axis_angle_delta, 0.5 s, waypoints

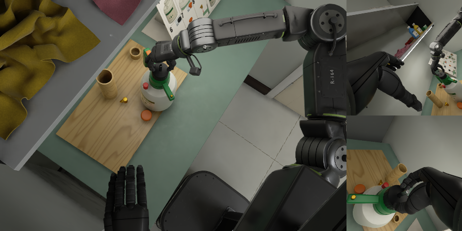R 546 -212 261, -2 -1 -100, 85 53 -2, 34, tips 13 16 105, 19 63 105, 6 62 105, -8 34 55, -18 32 50. L 360 121 538, 37 -44 -82, -53 63 -57, 81, tips 13 10 103, 18 -89 104, 3 -90 105, -11 -90 102, -24 -88 86. Base. Camera 347 113 1039, 10 -28 -96, -80 -60 9

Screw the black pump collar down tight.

right position: 0.3 0.0 -1.2; rotation: 0.03 -0.01 1.00 46.6; gripper: 3.4; thumb: 0.0 0.0 0.0; middle: 0.0 0.0 0.0; ring: 0.0 0.0 0.0; little: 0.0 0.0 0.0
left position: 0.1 0.0 -0.1
base: 0.0 0.0 0.0
